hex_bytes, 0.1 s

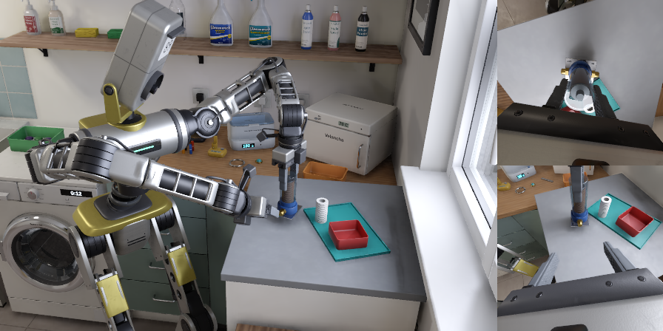R 26 722 1112, 39 62 68, 91 -16 -37, 85. L 115 722 1270, 0 100 1, 59 -1 81, 46. Base. Camera 851, 0 46 89, 100 0 0

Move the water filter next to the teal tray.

7D580286F7CA84485D3A37C178B7FF800800800B0D800800800
